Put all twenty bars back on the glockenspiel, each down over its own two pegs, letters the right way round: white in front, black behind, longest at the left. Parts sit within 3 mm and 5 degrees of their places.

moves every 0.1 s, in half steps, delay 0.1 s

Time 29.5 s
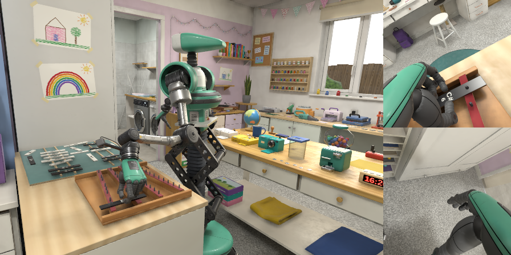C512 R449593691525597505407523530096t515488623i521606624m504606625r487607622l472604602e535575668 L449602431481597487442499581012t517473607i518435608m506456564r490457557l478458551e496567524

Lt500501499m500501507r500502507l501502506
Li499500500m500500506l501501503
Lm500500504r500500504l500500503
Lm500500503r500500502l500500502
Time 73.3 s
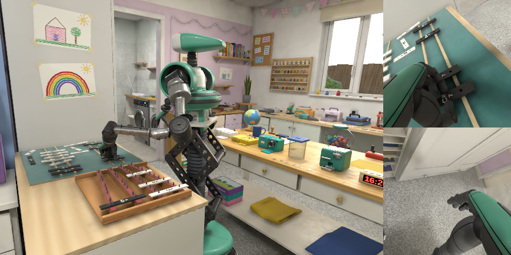C512 R449593691525597505407523530096t515488623i521606624m504606625r487607622l472604602e535575668 L404608548516598513563500422008t518471606i518439608m506457574r490460565l479461559e490555507

Lt500496498i501506498m500500497r500500497
Lt500495498i501507497m500500497r500500497l501499498
Lt500494497i501508496m500500497l501499498
L500500500t500493497m500500497r500499498l500499498
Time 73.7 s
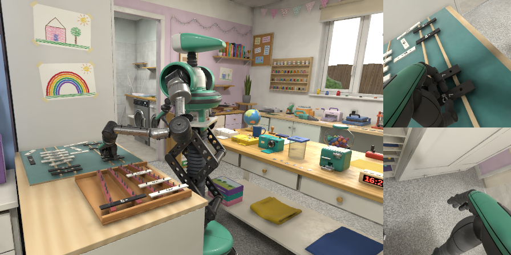C512 R449593691525597505407523530096t515488623i521606624m504606625r487607622l472604602e535575668 L404608548516598513563500422007t518470607i518438608m506457569r490460562l479460556e490555507

L500490500
L502476498t500492496i502510495m500500497r500499498l500499498
L504454493
L506436481t500491495i502510495m500499498r500499498l500499498
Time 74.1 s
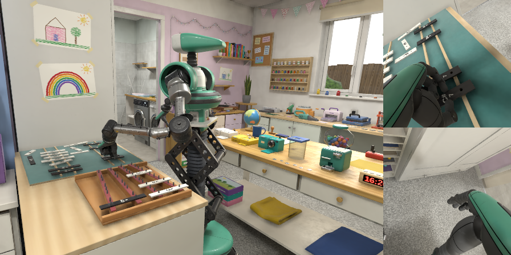C512 R449593691525597505407523530096t515488623i521606624m504606625r487607622l472604602e535575668 L404605547516598513563500422007t518470607i518439608m506457566r490459559l479459553e491554506

L513436454
L520448429500502498500m500499498r499499498l500499498
L526470413
L525486405500502498500
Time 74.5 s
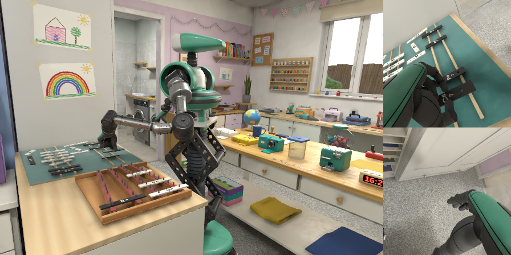C512 R449593691525597505407523530096t515488623i521606624m504606625r487607622l472604602e535575668 L407592536516598513563500422008t518470607i519438608m506455564r490458557l478458551e495550503

L526496401
L526500401500502498500
L526500401
L526500401
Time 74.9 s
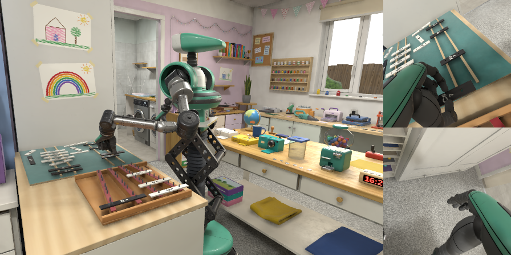C512 R449593691525597505407523530096t515488623i521606624m504606625r487607622l472604602e535575668 L412591517517598514562500422008t518470607i519438608m506455563r490458557l478458551e498548503

L526500401
L526500399500502498500
L526500401e486474479
L524502403
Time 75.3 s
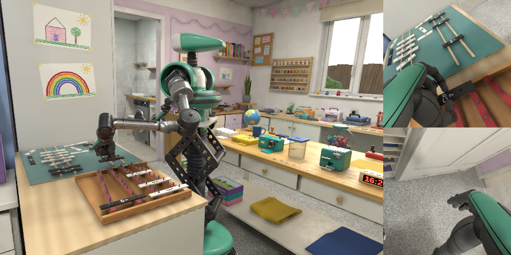C512 R449593691525597505407523530096t515488623i521606624m504606625r487607622l472604602e535575668 L419591493517597515562501421008t518470607i519438608m506455563r490458557l478458551e497544499

L522508411498502500500
L519514424
L512518451
L507518475
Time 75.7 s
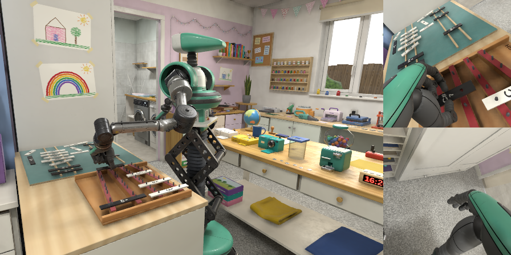C512 R449593691525597505407523530096t515488623i521606624m504606625r487607622l472604602e535575668 L424594476518597514561501421008t518470607i519438608m506455563r490458557l478458551e492541496

L502510490
L500504498
L500500500
hold
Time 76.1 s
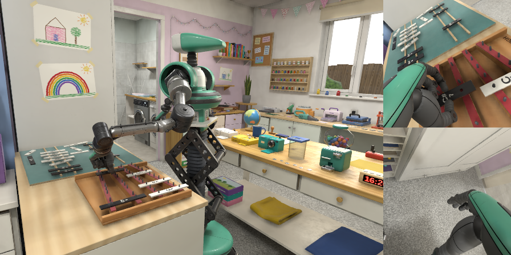C512 R449593691525597505407523530096t515488623i521606624m504606625r487607622l472604602e535575668 L424596474518597514561500421008t518470607i519438608m506455563r490458557l478458551e491541496

L500500502
L497506505499500496500
L494514509497498493500
L493514507
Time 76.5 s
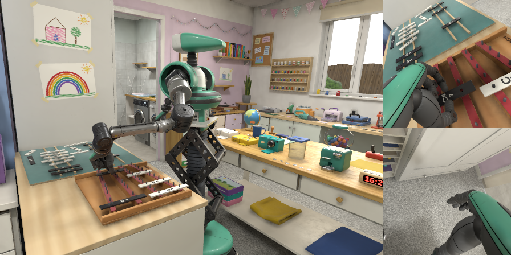C512 R449593691525597505407523530096t515488623i521606624m504606625r487607622l472604602e535575668 L424597474520597513561497421008t518470607i519438608m506455563r490458557l478458551e491541496

L498512502
L500508500
L500510500
L500512500
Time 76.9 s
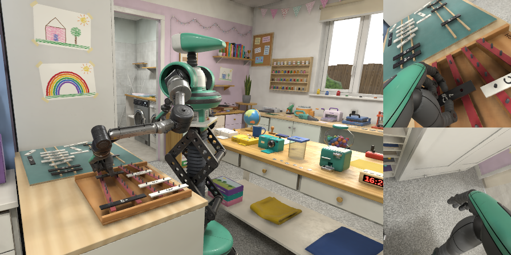C512 R449593691525597505407523530096t515488623i521606624m504606625r487607622l472604602e535575668 L424600475521597512562497421008t518470607i519438608m506455563r490458557l478458551e490541496

L500512500
L500510500
L500508500t500493496i500508496r500499499
L500504500t500497499i500503499
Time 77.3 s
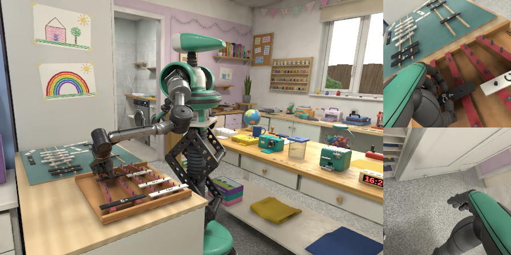C512 R449593691525597505407523530096t515488623i521606624m504606625r487607622l472604602e535575668 L424602475521597512562497421008t518470607i518438608m506455563r490458556l478458551e490542497

Lt500501500i501500500r500501500
Li501499500r500501501
Lt500503501i500497500
Lt500505501i499494500m500501503r500501502l500501501
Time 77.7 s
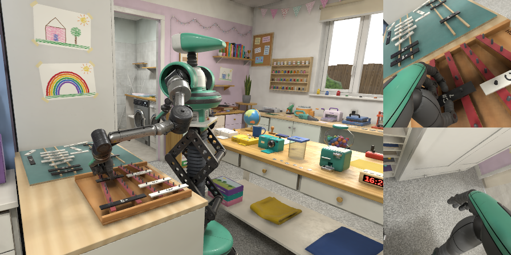C512 R449593691525597505407523530096t515488623i521606624m504606625r487607622l472604602e535575668 L424602475521597512562497421010t518471607i519437608m506455563r490458557l478458551e490542497

Lt500503499m500500506r500502503l501503503
Lm500501507r500501506l500501504
Li499499500m500500506l500501503
Lm500500505r500500503l500499504
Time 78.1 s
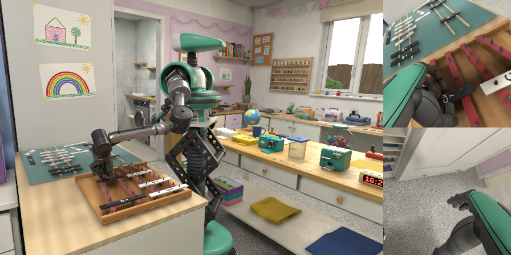C512 R449593691525597505407523530096t515488623i521606624m504606625r487607622l472604602e535575668 L424602475521597512562497421015t518474606i518432608m506456571r490460562l478460555e490542497

Lr500500502
Lr500500502l500500502
Lr500500502
L500498500t499501500i500499500r500500502l500501501
L500488500
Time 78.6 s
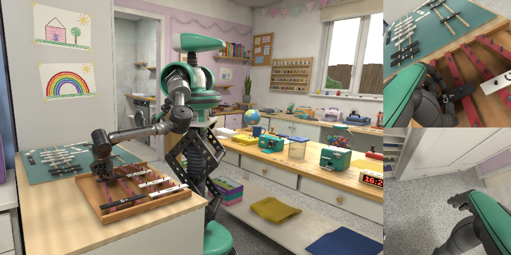C512 R449593691525597505407523530096t515488623i521606624m504606625r487607622l472604602e535575668 L424602475521597512562497421015t518474606i517432608m506456574r490460565l478460558e490542497

L499474506l501500501
L489458524l501500501
L478450547
L467462571l500501501e512502502
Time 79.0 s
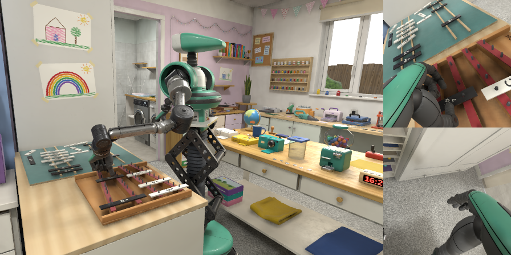C512 R449593691525597505407523530096t515488623i521606624m504606625r487607622l472604602e535575668 L422596478520597512562497421016t517475606i517431608m506456574r490460566l479460559e492542497

L460480590
L454492597
L452498596
L452500596502500502500
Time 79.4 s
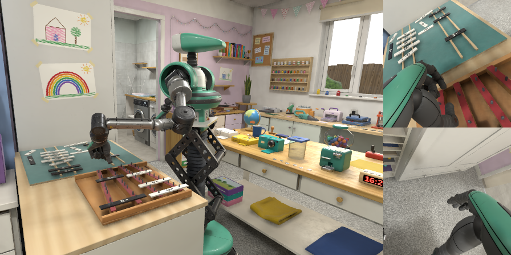C512 R449593691525597505407523530096t515488623i521606624m504606625r487607622l472604602e535575668 L413591497521597512561496421016t517475606i517431608m506456574r490460566l478461560e491544498

L452500598
L452500598
L452500598502498502500
L452498598
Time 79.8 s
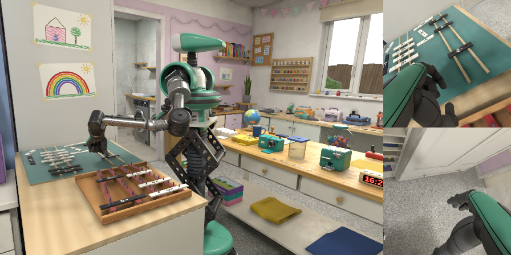C512 R449593691525597505407523530096t515488623i521606624m504606625r487607622l472604602e535575668 L402592518520597512561497421016t517475606i517431608m506456574r490460566l478461560e486546499

L452498596
L452500596
L452500596
L452500596501498504500
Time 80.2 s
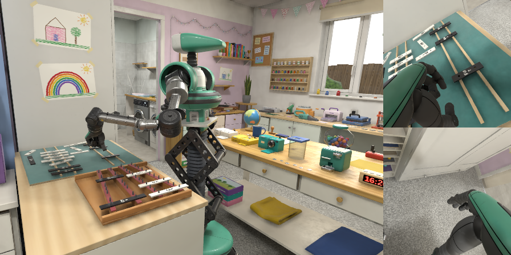C512 R449593691525597505407523530096t515488623i521606624m504606625r487607622l472604602e535575668 L392592539520597513561498421016t517475606i517431608m506456574r490460566l478461560e475547500

L450500596
L450500596
L450498596
L450500596
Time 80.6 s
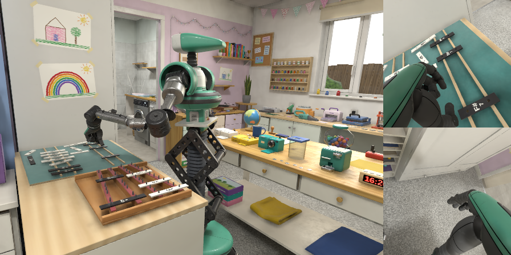C512 R449593691525597505407523530096t515488623i521606624m504606625r487607622l472604602e535575668 L381592560519597513562498421016t517475606i517431608m506456574r490460566l478461560e461549505

L450500596501498504500
L451504594
L451512592
L458528579
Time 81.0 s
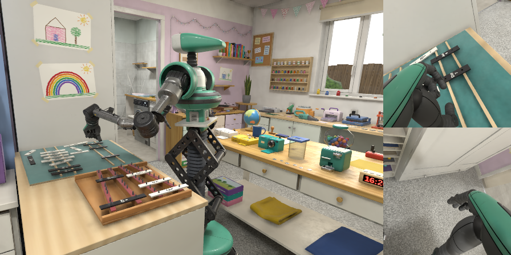C512 R449593691525597505407523530096t515488623i521606624m504606625r487607622l472604602e535575668 L371592581518598513562499421016t517475606i517431608m506456574r490460566l478461560e447553517

L467544563
L480544537
L491534515
L498518502
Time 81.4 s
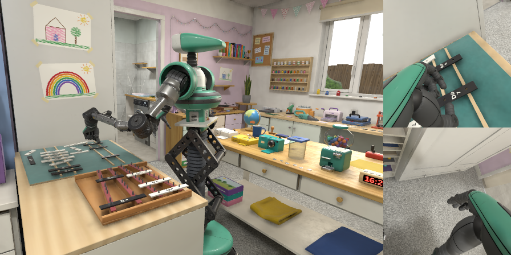C512 R449593691525597505407523530096t515488623i521606624m504606625r487607622l472604602e535575668 L365600593518598513562499421016t517475606i517431608m506456574r490460566l478461560e443557526

L498506498500498502500
hold
hold
L501506506
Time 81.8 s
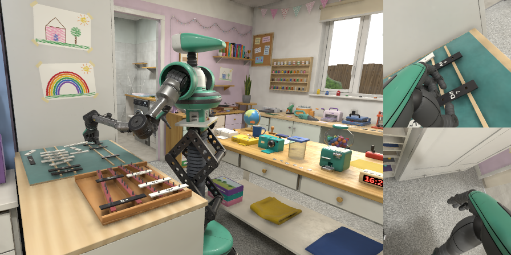C512 R449593691525597505407523530096t515488623i521606624m504606625r487607622l472604602e535575668 L365601592517598513562500422016t517475606i517431608m506456574r490460566l478461560e444557526

L502512511
L503522517
L502528519
L502524513
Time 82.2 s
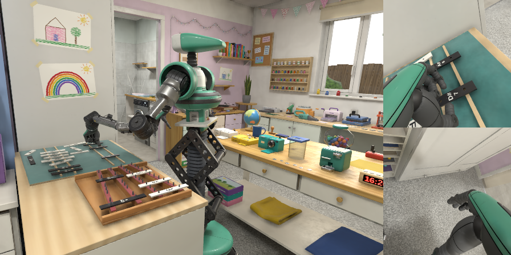C512 R449593691525597505407523530096t515488623i521606624m504606625r487607622l472604602e535575668 L366605595517598513562500422016t517475606i517431608m506456574r490460566l478461560e444558528

L501518504
hold
hold
hold
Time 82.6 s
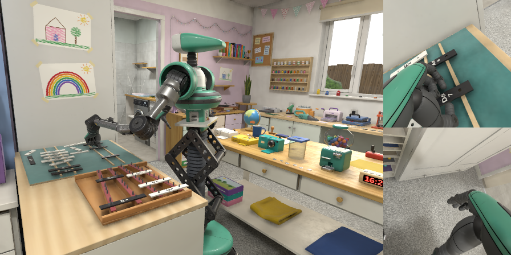C512 R449593691525597505407523530096t515488623i521606624m504606625r487607622l472604602e535575668 L366608596517598513562500422016t517475606i517431608m506456574r490460566l478461560e444559529

Lt501495500i501506500
L500500500
Li500506500
Lt500498500i500506500
Li501506500
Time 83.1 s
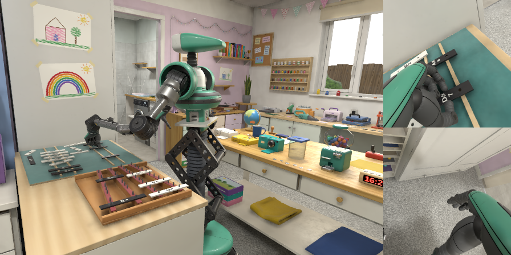C512 R449593691525597505407523530096t515488623i521606624m504606625r487607622l472604602e535575668 L366608596517598513562500422008t518470606i518438608m506456574r490460566l478461560e444559529

Lt500501499i501502498
Lt500496497i501504496m500500498r500500498l501499498
Lt500492496i501507495m500500497r500500497
Li501508496m500500497r500500497l501500497
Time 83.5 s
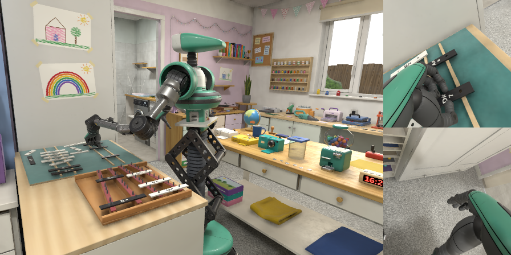C512 R449593691525597505407523530096t515488623i521606624m504606625r487607622l472604602e535575668 L366608596517598513562500422008t518471606i518439608m506456573r490460566l479461559e444559529

Lm500500497r500500497l501500497
Lm500500497r500500497
Lm500500497r500500497l500500498
Lm500500497r500500497l500500498
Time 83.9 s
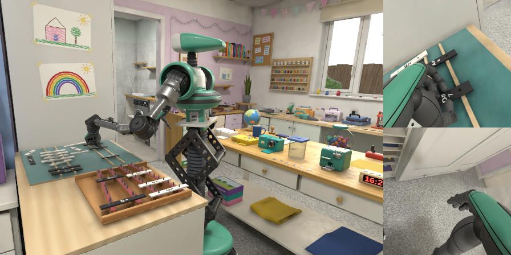C512 R449593691525597505407523530096t515488623i521606624m504606625r487607622l472604602e535575668 L366608596517598513562500422008t518470606i518438608m507456569r490460562l479460556e444559529

L500494500
L500482500m500500497r500499497l500499498
L503460495
L509438484
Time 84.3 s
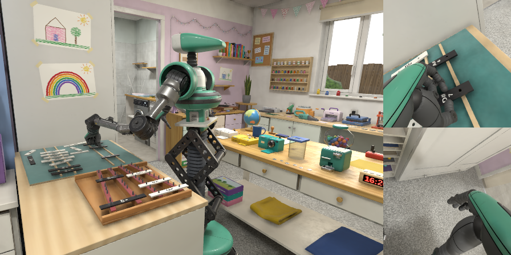C512 R449593691525597505407523530096t515488623i521606624m504606625r487607622l472604602e535575668 L366606596517598513562500422008t518470607i518438608m507456565r490460558l479460553e444558527

L520432463m500499498r500499499l500499498
L533444437
L541462416
L545482407r499499499
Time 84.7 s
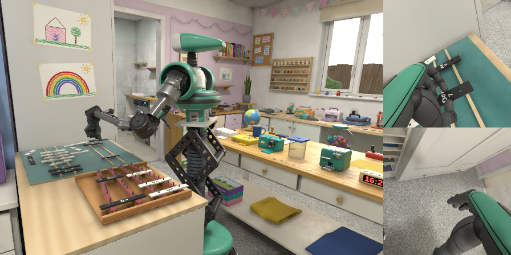C512 R449593691525597505407523530096t515488623i521606624m504606625r487607622l472604602e535575668 L371593586516598513563500422008t518470607i518438608m507455563r490459557l478459551e450553515

L547496405
L547500405500502498500e566476446
L546500405
L546502403500502498500
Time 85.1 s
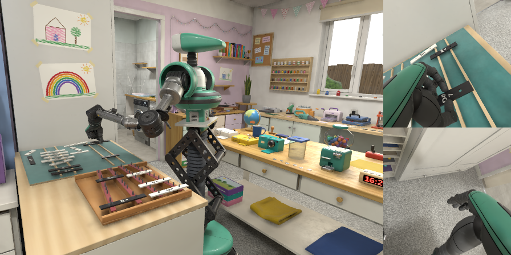C512 R449593691525597505407523530096t515488623i521606624m504606625r487607622l472604602e535575668 L380591565516598514563501422008t518470607i518438608m507455563r490458556l478459551e464548503

L546502403
L546502403
L546502403500502498500
L546502401
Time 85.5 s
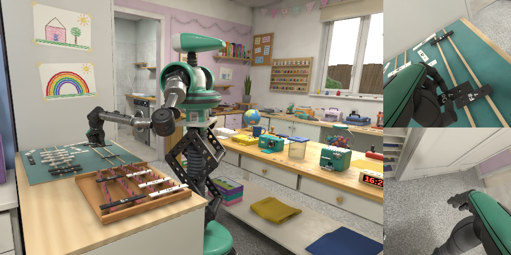C512 R449593691525597505407523530096t515488623i521606624m504606625r487607622l472604602e535575668 L390592545516598514562501422008t518470607i518438608m507455563r490458556l478459551e478546499

L544502401
L544502401498502498500
L546502401
L546502401
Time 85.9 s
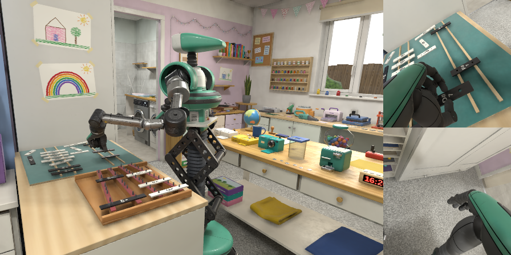C512 R449593691525597505407523530096t515488623i521606624m504606625r487607622l472604602e535575668 L400592524517598514562501421008t518470607i518438608m507455563r490458556l478459551e488545499

L546502401
L546502401
L546502401
L544502401500502498500e510482490
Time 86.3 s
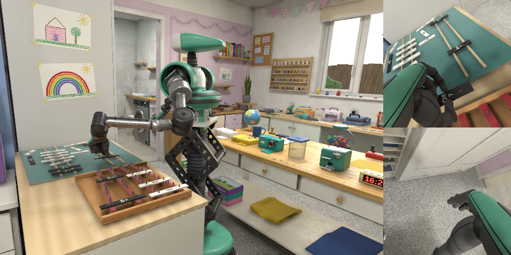C512 R449593691525597505407523530096t515488623i521606624m504606625r487607622l472604602e535575668 L410592503517598514562501421008t518470607i518438608m507455563r490458556l478459551e493544498

L543506407e502480488
L540512414e498484489
L530518433
L518522459
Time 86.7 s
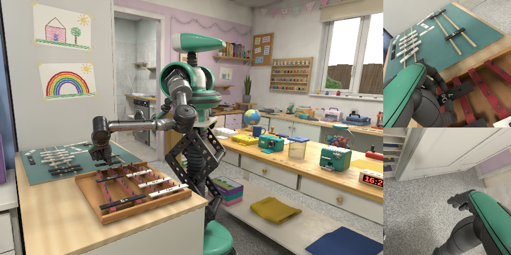C512 R449593691525597505407523530096t515488623i521606624m504606625r487607622l472604602e535575668 L419594484517597514561501421008t518470607i518438608m507455563r490458556l478459551e493541496

L507516483
L503508495
hold
hold
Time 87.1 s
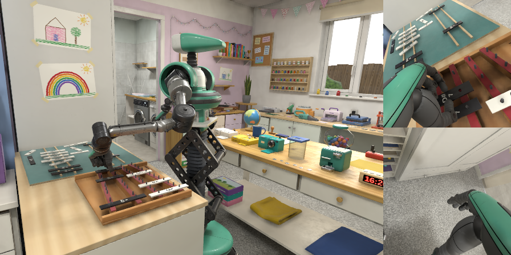C512 R449593691525597505407523530096t515488623i521606624m504606625r487607622l472604602e535575668 L421596480518597514561500421008t518470607i518438608m507455563r490458556l478459551e493541496

hold
L497504504500500498500
L493508505503500496500
L493510505
L498510502
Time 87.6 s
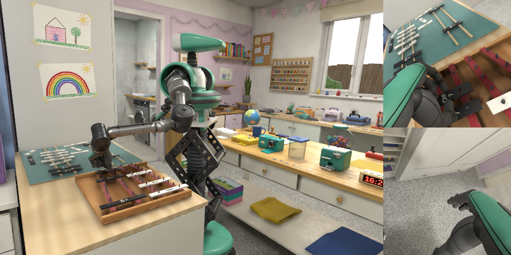C512 R449593691525597505407523530096t515488623i521606624m504606625r487607622l472604602e535575668 L420598481519597515561500421008t518470607i518438608m507455563r490458556l478459551e491541496

L500510500
L502510500
L500510500
L500510500
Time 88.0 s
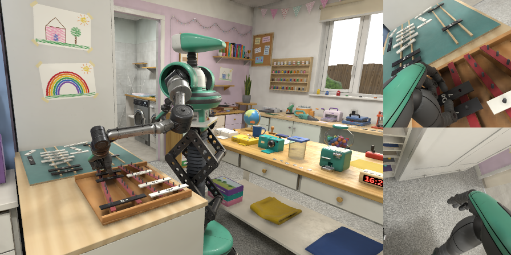C512 R449593691525597505407523530096t515488623i521606624m504606625r487607622l472604602e535575668 L420600481519597515561500421008t518470607i518438608m507455563r490458556l478459551e490542496

L500508500
L500506500t500495497i501507497r500499500
L500504500t500498499i500502499
Lt500501500i500499500r500501500
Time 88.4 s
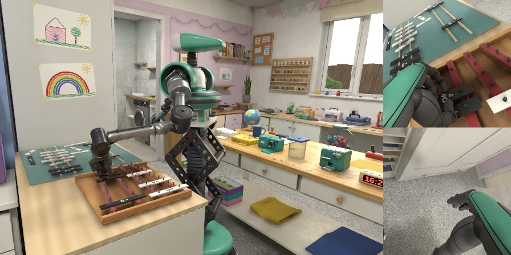C512 R449593691525597505407523530096t515488623i521606624m504606625r487607622l472604602e535575668 L420602481519597515561500421008t518469607i518438608m507455563r490457556l478459551e490542496

Lt500502500r500501500
Lt500503501i500498500
Lt500504500i500495500m500501503r500501502l500501501
Lm500501506r500501504l500501503
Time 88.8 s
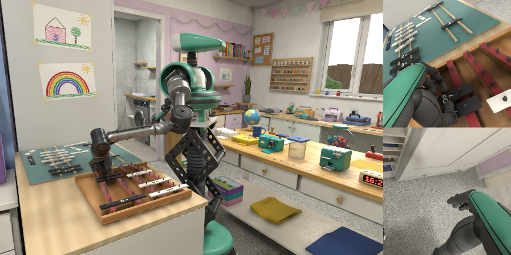C512 R449593691525597505407523530096t515488623i521606624m504606625r487607622l472604602e535575668 L420602481519597515561500421012t517473607i518435608m507455563r490459557l478459551e490542496

Lm500500506l501502506
Lm500500506r500501506
Lm500500505l500500502
Lm500501504r500500504l500500502
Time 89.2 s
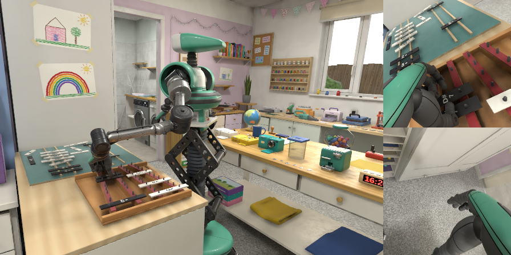C512 R449593691525597505407523530096t515488623i521606624m504606625r487607622l472604602e535575668 L420602481519597515561500421015t518474606i518432608m507456572r490460563l478461557e490542496

Lr500500502
Lr500500502
L500496500t499501500i499499500m500500501l501500502
L500486502
L497474505
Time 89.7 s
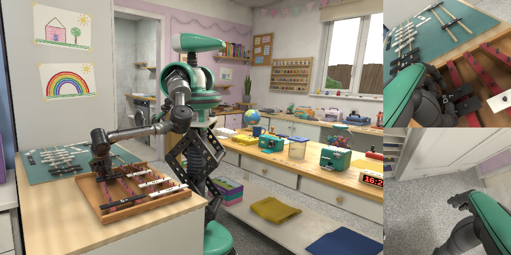C512 R449593691525597505407523530096t515488623i521606624m504606625r487607622l472604602e535575668 L420601481519597515561500421015t517475606i517432608m507457574r490460566l479461559e491542496

L487460526
L475452552
L462464576
L453482591e493504503
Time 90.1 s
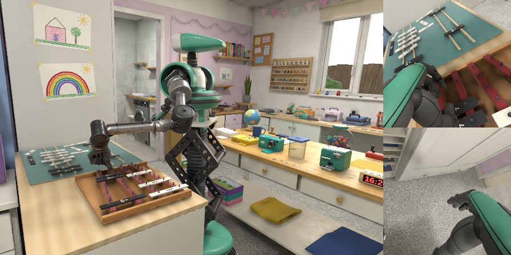C512 R449593691525597505407523530096t515488623i521606624m504606625r487607622l472604602e535575668 L416593489519597515561500421016t517475607i517431608m507457574r490460566l479461560e492542497

L448494598
L448498598
L448498598500500502500
L447498600
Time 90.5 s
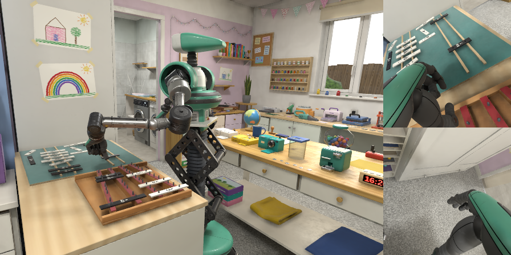C512 R449593691525597505407523530096t515488623i521606624m504606625r487607622l472604602e535575668 L405592509520597515561500421016t517475607i517431608m507457574r490460566l479461560e487543497

L447500600
L448500598502498502500
L446498597
L446498597500498502500
